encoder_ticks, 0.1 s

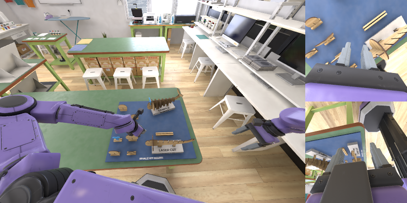R joints 160 43 -16 107 1 -66 77, 404 -381 243, -10 41 -91, -97 -24 0, 70. L joints 105 61 56 141 37 66 40, 388 136 184, 36 -22 -91, -54 -84 -1, 29. Torso joints 787. Base. Camera 127 16 761, 65 13 -75, 20 -98 0
3870,2541,1870,3270,2060,1294,2925,70,3238,2740,2683,3653,2471,2796,2500,29,787,0,0,2048

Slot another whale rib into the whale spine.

3870,2541,1870,3271,2060,1295,2925,70,3264,2846,2621,3633,2574,2691,2239,33,787,0,0,2048
